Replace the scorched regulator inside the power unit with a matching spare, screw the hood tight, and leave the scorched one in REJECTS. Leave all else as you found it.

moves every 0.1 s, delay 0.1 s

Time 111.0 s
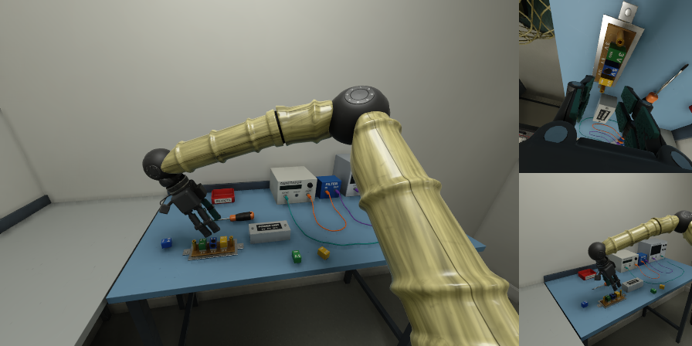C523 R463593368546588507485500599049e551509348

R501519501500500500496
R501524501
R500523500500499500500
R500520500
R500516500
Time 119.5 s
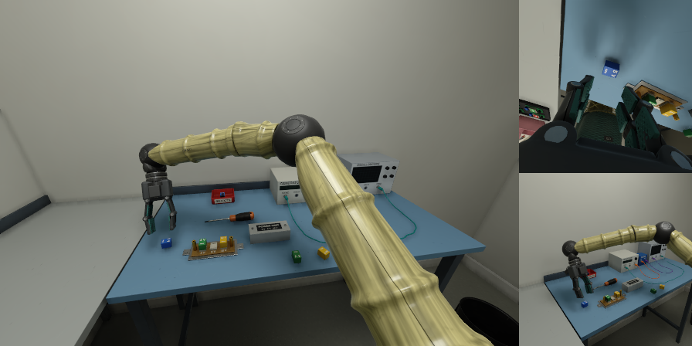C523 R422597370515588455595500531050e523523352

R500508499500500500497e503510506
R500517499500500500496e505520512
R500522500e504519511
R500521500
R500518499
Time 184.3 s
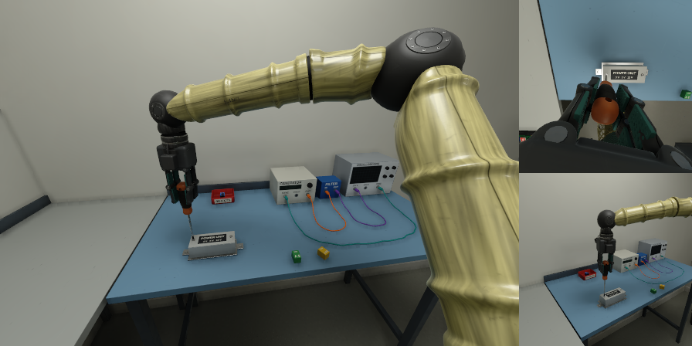C523 R447565365500600499597500478031e562491333

R499502501500553500500
R499502501500553500500
R499502501500553500500
R499502500501553499500
R500502500501553499500
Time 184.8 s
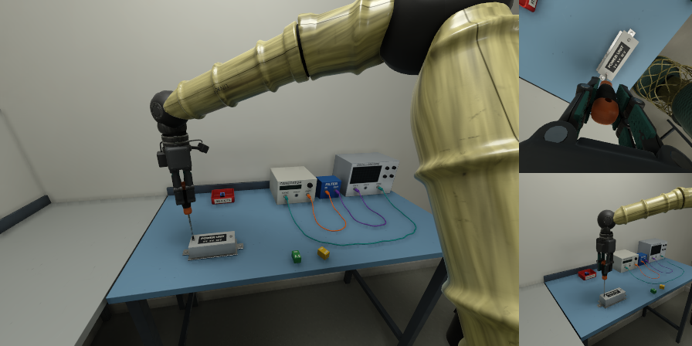C523 R447565365499600499534499406031e554478318

R500501500500550499500
R500495500500531499500
R500489500500507499500
R501489500500478500500
R501494501500455500500
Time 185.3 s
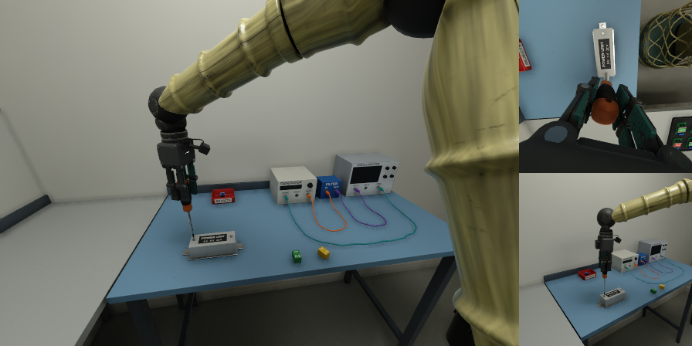C523 R447562366500600500483500401031e546470306

R501497502500446500500
R500496501500444500500
R500496500500444500500
R500496500500443500500
R500497500500444500500
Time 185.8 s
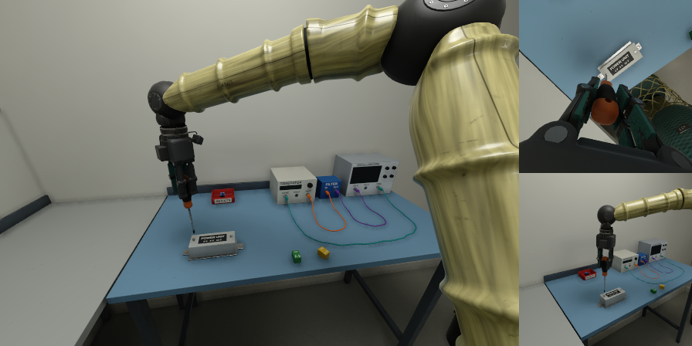C523 R448560366500600500576500435031e558481322

R500497500500444500500
R501496500500444500500
R501496500500444499500
R500497500500443499500
R499497500499444500500
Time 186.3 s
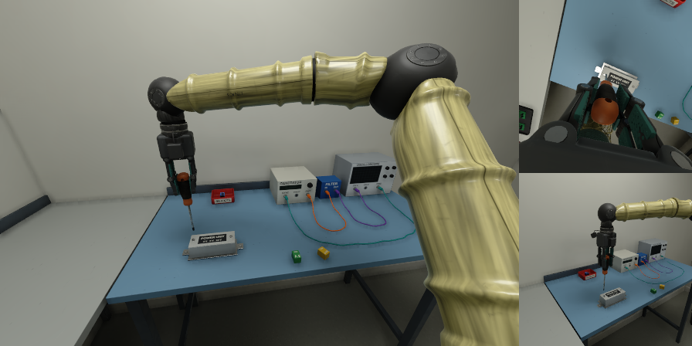C523 R448558366500600501593500536031e565495336

R500498500499445500500
R500500500500446500500
R500500500500446500500
R500500500500446499500
R500501500500446499500
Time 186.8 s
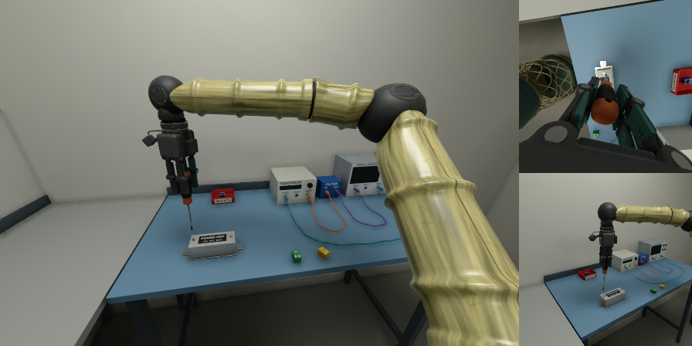C523 R448557366500600500516500599031e567508347

R499501499500447500500
R499500499500446500500
R500500500500446500500
R500500500500446500500e497524514
R500500500500446499500
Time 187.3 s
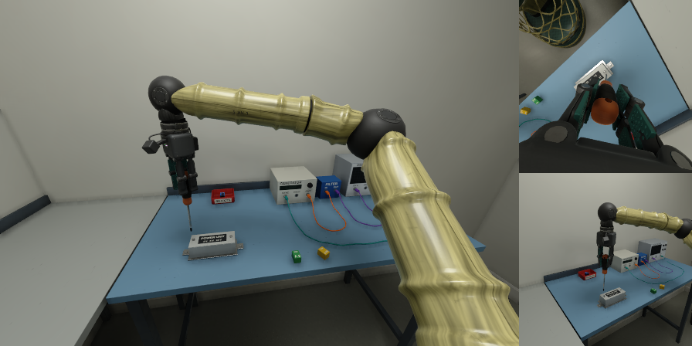C523 R448557366500600500424499565031e567520354

R499500500500459499500
R499500499500480500500
hold
hold
hold
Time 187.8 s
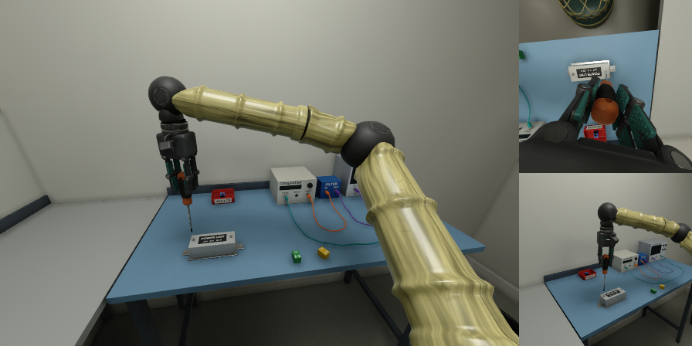C523 R448557366500600500402500522031e565527358

hold
R500510499500499500500e502497498
R501520498500498500500e505493496
R501517498e505495497
R501510499
R500507500
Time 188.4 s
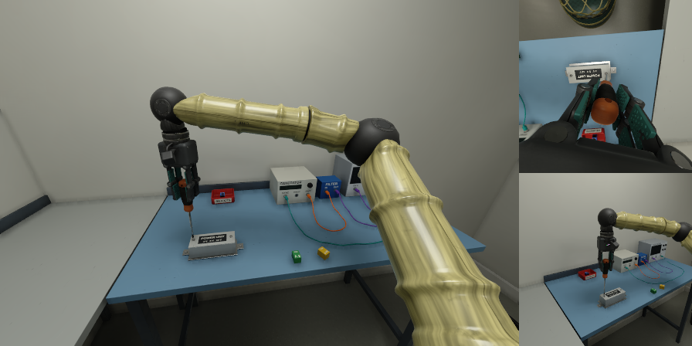C523 R448563365500600500402500520031e567525357

R500505500
hold
R500504500
hold
hold
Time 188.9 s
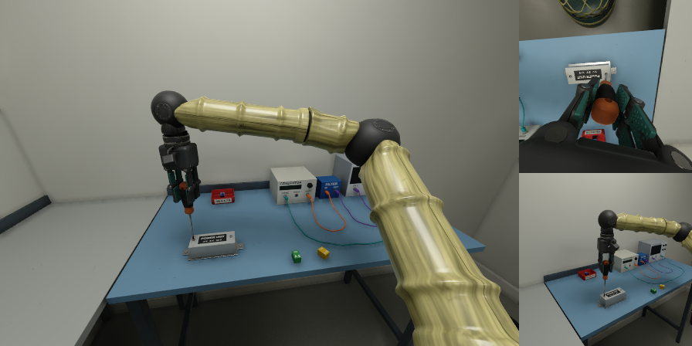C523 R448565365500600500402500521031e567525357

R499504500500522500500
R499504500500545500500
R498503499500554500500
R498503500500554500500
R498503500500554501500
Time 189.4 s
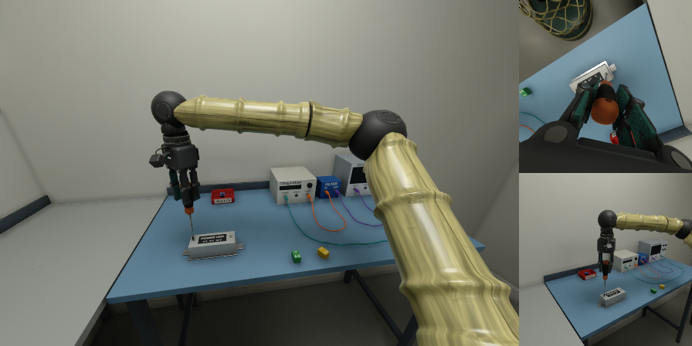C523 R448565365500600500426500567031e567519354

R498503500501553501500
R498503500501554501500
R498503500501555500500
R498503500502556500500
R498503499502557500500
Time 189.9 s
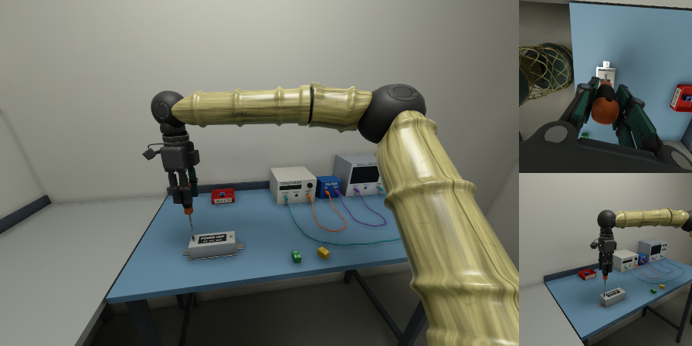C523 R448565365500600498518502598031e566507346

R499503500501556500500
R499503500501556500500
R499503500501556500500
R499503499501557500500
R499502500501557500500
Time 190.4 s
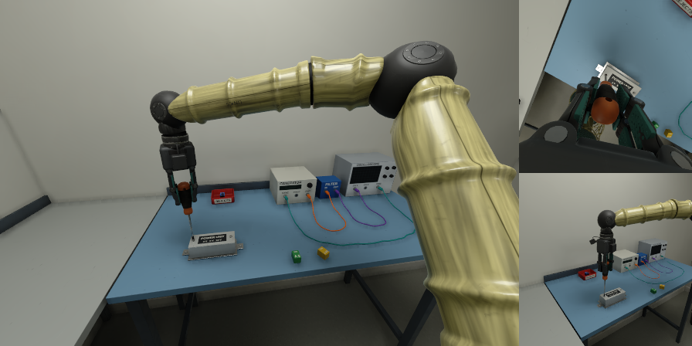C523 R447565365500600499595501532031e563493334

R499502500500557499500
R499502500500556499500
R499502499501556499500
R499502499501557500500
R499502499500557500500
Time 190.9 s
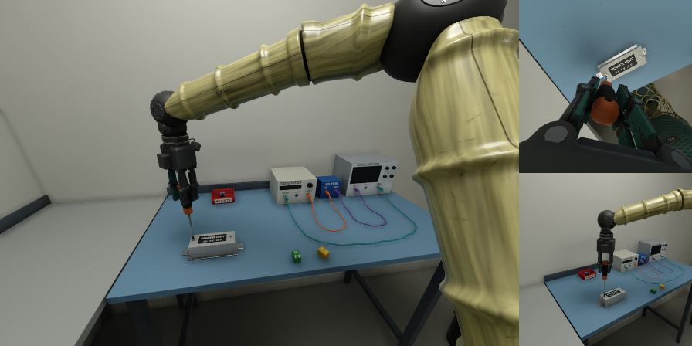C523 R447565365500600499574500432031e555479319

R499502499500556499500
R499502499500557499500
R499498499500542499500e479488475
R500491499500518499500e498498496
R501488500499490499500e516507517
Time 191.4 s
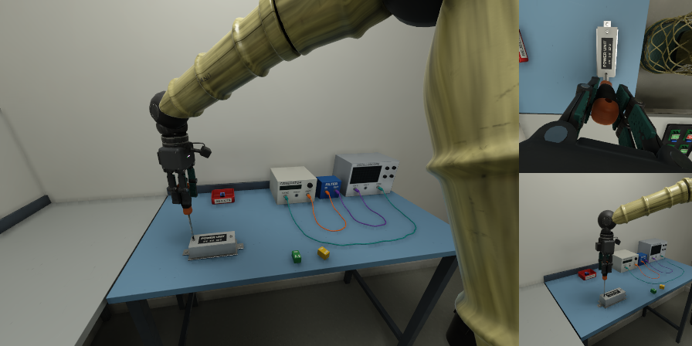C523 R447565365500600501484501401031e543469302

R502492502499463500500e525515530
R500496502500448500500e527520535
R499497501500444500500e525522535
R500496501500444500500
R500496501499444500500
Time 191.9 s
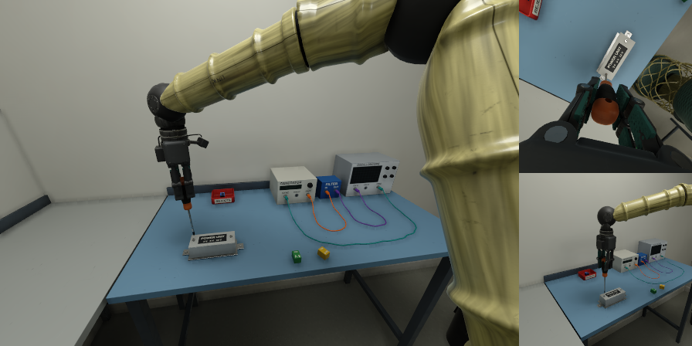C523 R447561365500600500548500412031e554477316

R500496501499444500500
R500497502500444500500
R500497501500444500500
R500497500500444500500
R500497501500448500500
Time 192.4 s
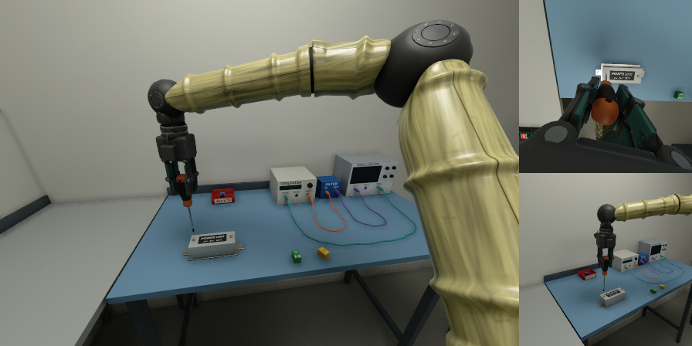C523 R448559366500600500600500500031e563490332

R500497501500453500500
R500497501500455500500e503515512
R500499500500451500500
R499500499500447500500
R500500500500446499500
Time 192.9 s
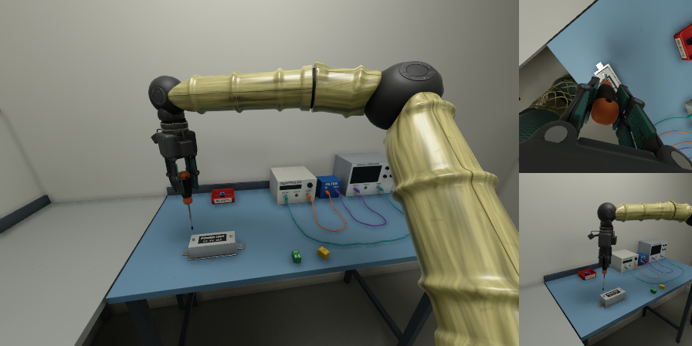C523 R448557366500600500558500581031e566501342

R500500500500446499500
R499500499499446500500
R500500500499446500500
R500501501500446500500
R499500499500446500500
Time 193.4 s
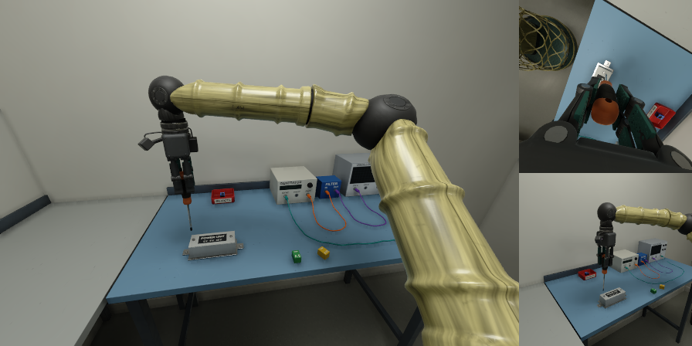C523 R448557366500600500460500592031e567514351

R499500499500446500500
R500500500500447500500
R500500500500461500500
R500500499500482499500
hold
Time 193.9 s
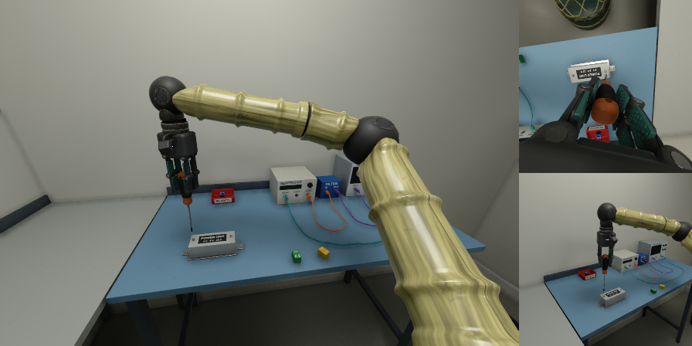C523 R448557366500600500402500522031e566524357

hold
hold
R500511499500499500500
R500520497500497500500
R500518498
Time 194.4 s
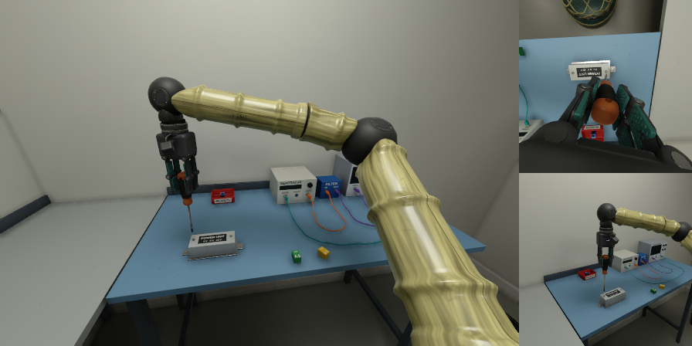C523 R448559366500600500402500518031e565525357

R501510499
R500506499
R500504500
R500504500500500500500
hold
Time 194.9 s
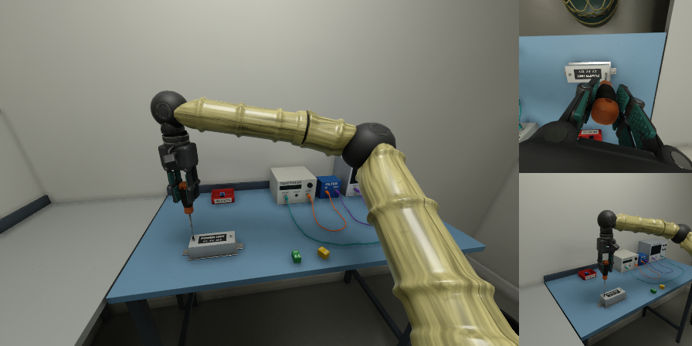C523 R448565366500600500401500516031e566528358

hold
hold
R499504500500523500500
R499504500500545500500
R498504499500552500500e502484492
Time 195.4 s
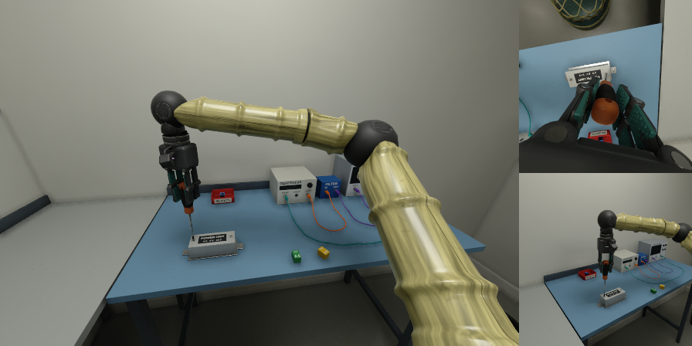C523 R448565366500600500408500538031e567526358

R498504499501554500500
R498504500501555501500
R498503500501554501500
R498503500501555501500
R498503500501555501500
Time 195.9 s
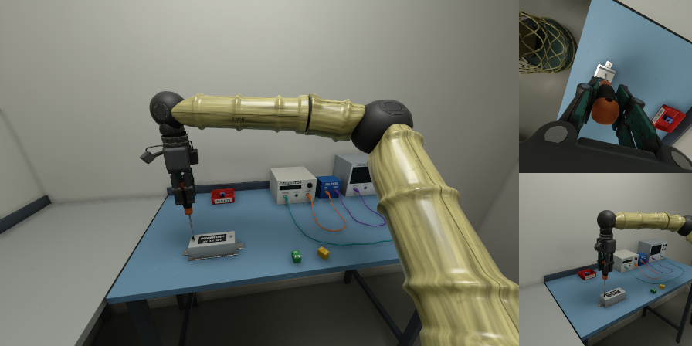C523 R448565365501600499483501599031e567515352

R499503500501554501500
R499503500501554500500
R499503500501555500500
R499503500501556500500
R499503500501556500500
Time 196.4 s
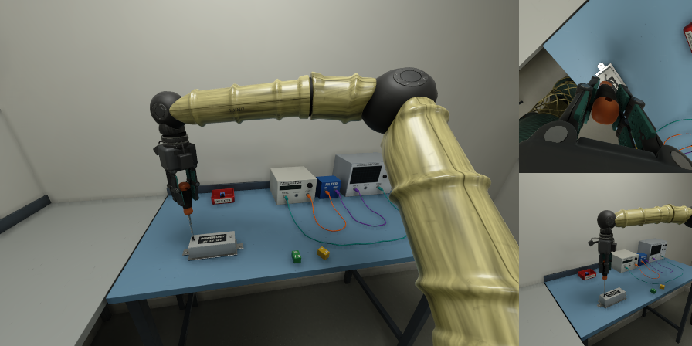C523 R447565365500600499576500565031e566502342

R499503500501557500500
R499503499501557500500
R499503499500557500500
R499502500500556500500
R499502500500557500500
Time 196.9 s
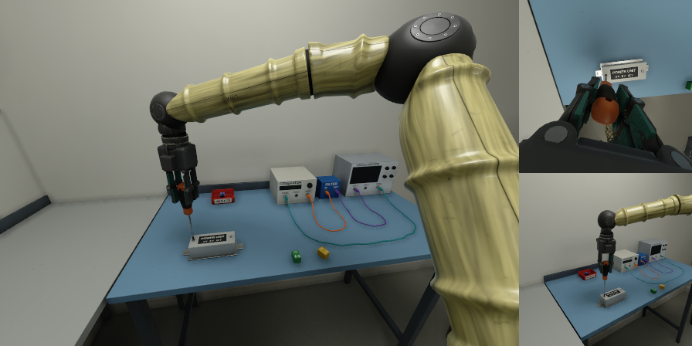C523 R447565365500600500594500465031e561488329

R499502499500557500500
R499502499500557500500
R499502500500556499500
R499502500500556499500
R499498499500544499500e482486475
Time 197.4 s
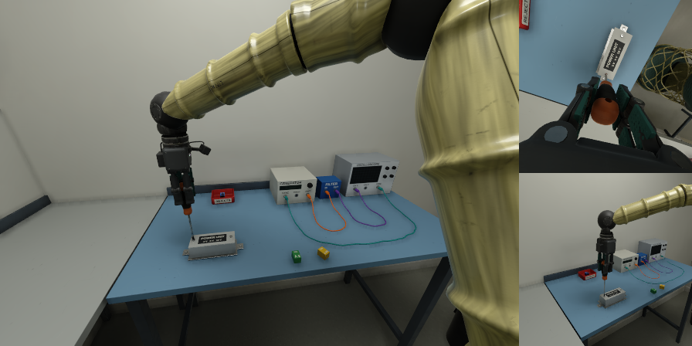C523 R447565365499600500514500401031e551474313

R500492499500521499500e499497495
R501488500499493500500e514508514
R501492501499465500500e523516528
R500496501500448500500
R499496502500444500500
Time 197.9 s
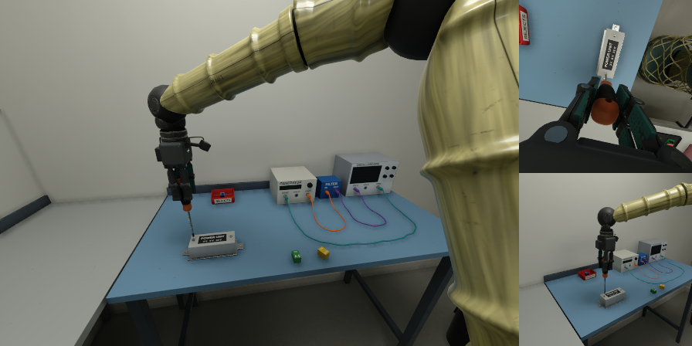C523 R447562365500600500519500402031e551475313

R500496501500444500500
R500496501500445500500
R500497501500444500500
R500497501499444500500
R500497501499444500500
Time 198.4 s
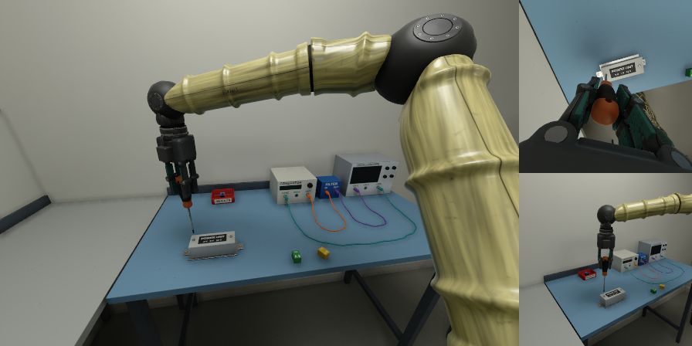C523 R447560366500600500595500470031e561488329

R500497501500443500500
R500497501500447500500
R500497500500452500500e503515512
R500497500500455500500
R499497500500452500500
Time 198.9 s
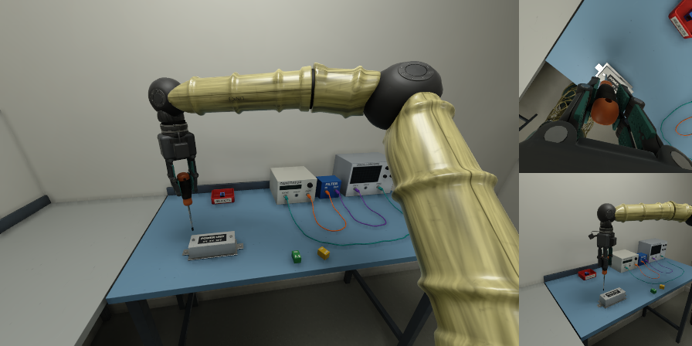C523 R448558366500600500577500564031e565500340

R500500501500449500500
R500501501500447500500
R500500499500447500500
R499500499500446499500
R499501500500446499500
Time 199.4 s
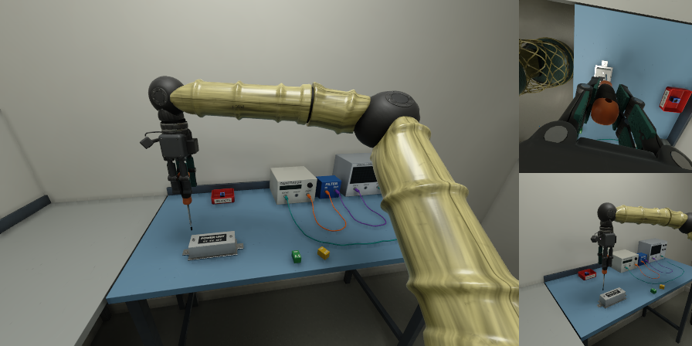C523 R448557366500600500489500599031e567511349

R499501500500447500500
R500500499500447500500
R500499499500446500500
R500500500500446499500e496523513
R500501500500456499500
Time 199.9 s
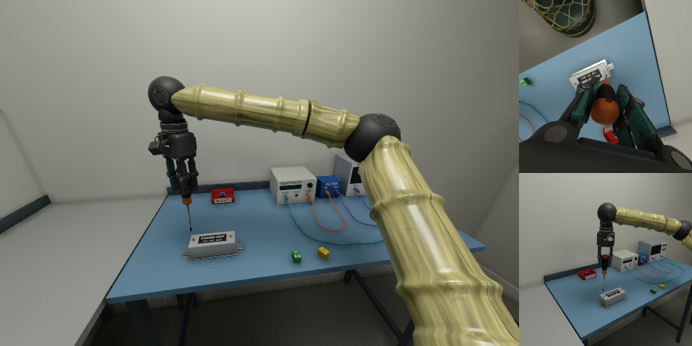C523 R448557366500600500409499542031e566522356

R499501500499479500500
R499499499500494500500
hold
hold
hold
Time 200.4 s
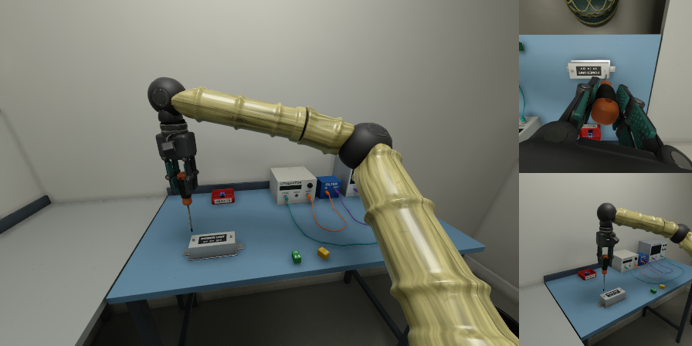C523 R447558366500600500401500514031e565528359

R501510498500499500500e505496497
R502520496500498500500e508492495
R502518497e506495497
R500509499
R500507500
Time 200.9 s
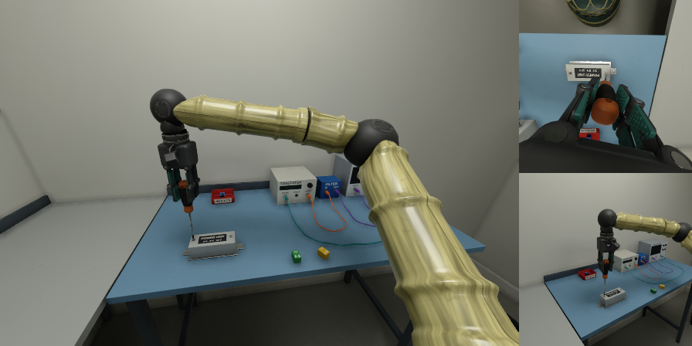C523 R448564365500600500401500512031e567526357

R500506500
hold
hold
hold
R500503500500523500500
R499503500500545500500
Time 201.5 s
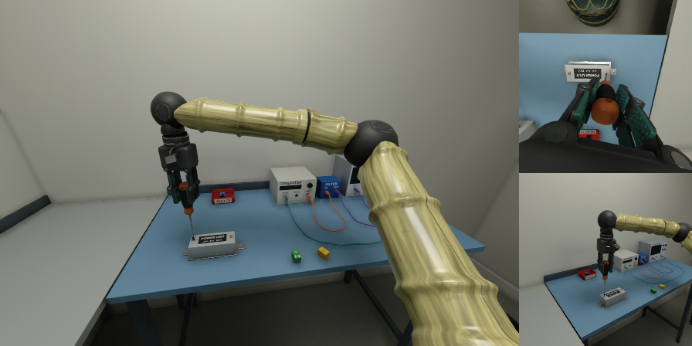C523 R448565365500600500401500512031e567526358

R499503499500553500500
R498503499500554500500
R498503500500554501500
R498503500501555501500
R498503500501554501500
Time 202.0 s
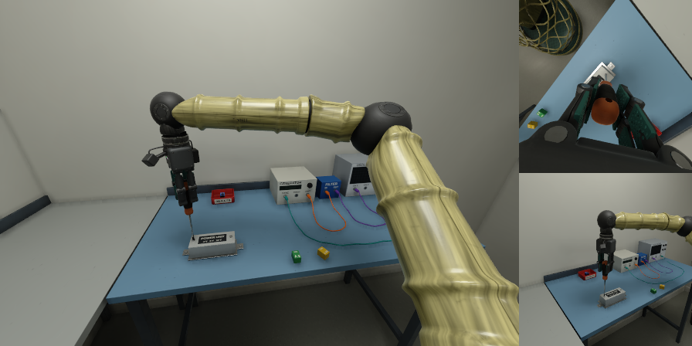C523 R448565365501600499451501587031e567515352

R498503500501554500500
R499503500501555500500
R499503500501556500500
R499503500501556500500
R499502500501557500500
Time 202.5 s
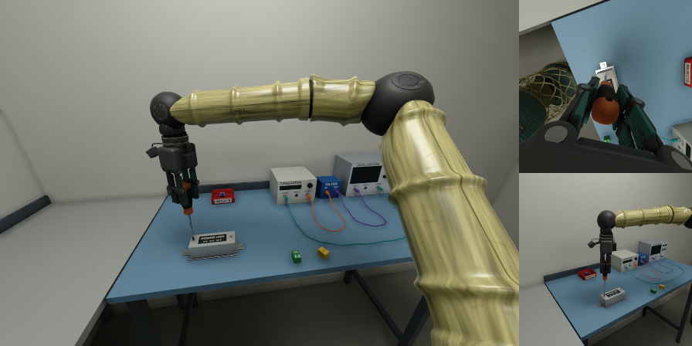C523 R447565365500600499550501587031e565502342

R499502499501557500500
R499502499501557500500
R499502499500557500500
R499502500500556500500
R499502500500556500500
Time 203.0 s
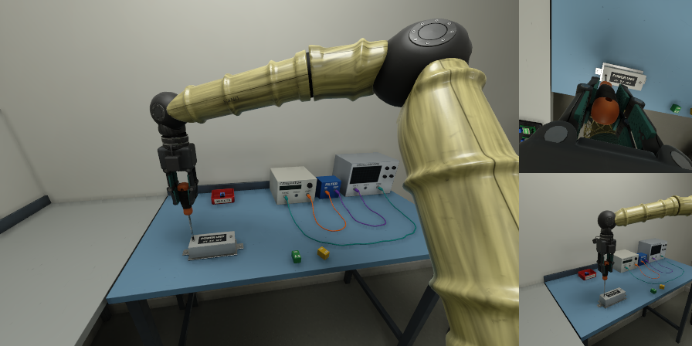C523 R447566365500600500600500496031e561487329

R499502499500556500500
R499502499500556500500
R499502499500556500500
R499502499500556499500
R499501499500556499500
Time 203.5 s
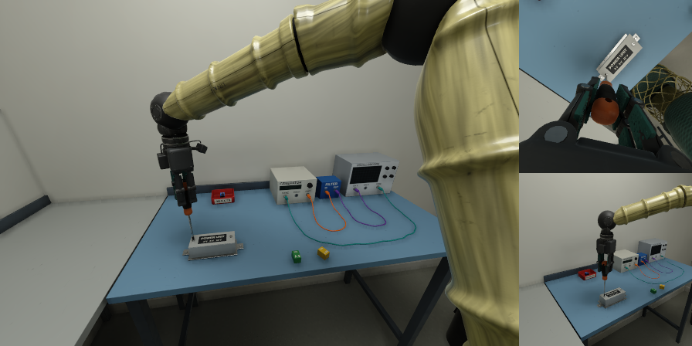C523 R447566365499600500545500411031e551474313

R499497499500541499500e480488476
R500491499500518499500e499498496
R500488500499489500500e515508516
R501492501499462500500e524515530
R500496502500448500500
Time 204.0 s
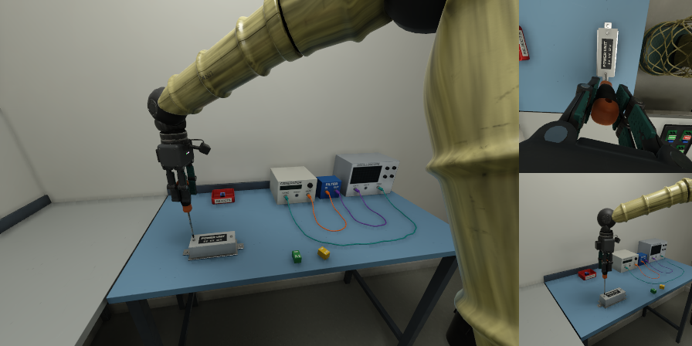C523 R447563365500600500497500400031e547470306

R499497502500444500500
R500496501500443500500
R501496501500443500500
R501497501500444500500
R500497500500444500500
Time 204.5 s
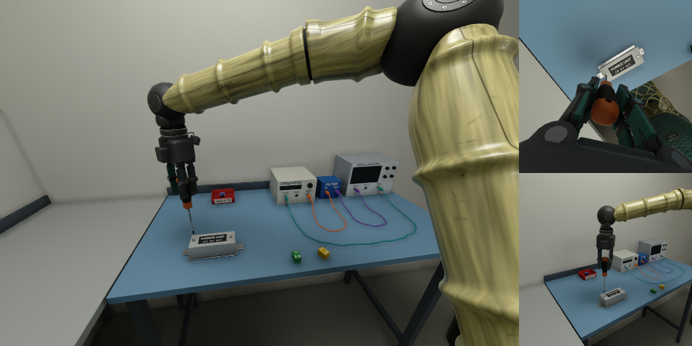C523 R447561366500600500585500447031e559483324

R499497501500444500500
R500496501499444500500
R500497501499447499500
R500497501500452500500
R499498500500455500500e503513511
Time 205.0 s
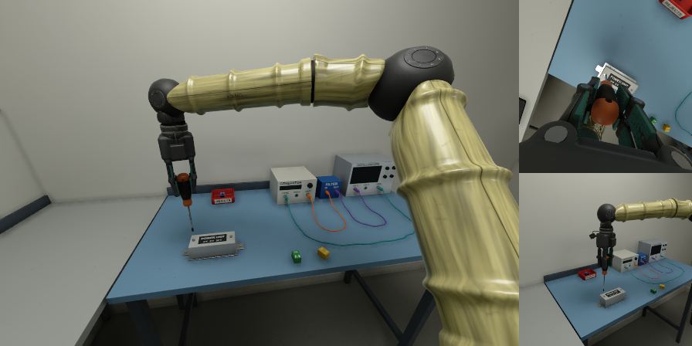C523 R448559366500600500588500547031e565497338

R500499500500452500500
R499499499500447500500
R500501501500446500500
R500500501500447500500
R500500499500447500500
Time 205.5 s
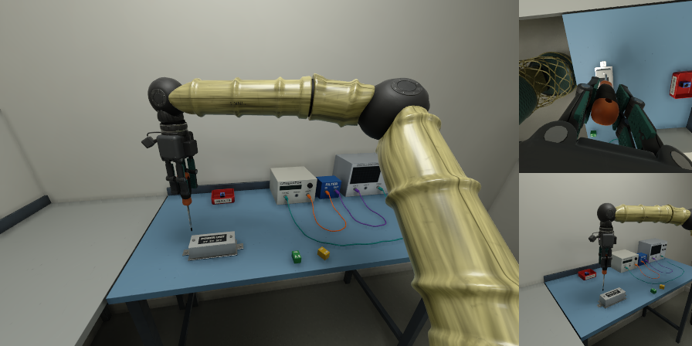C523 R447558366500600500512500599031e566507346

R500500499500446500500
R499500500500446499500
R499500500500447499500
R499500499500446500500
R500500499500446500500
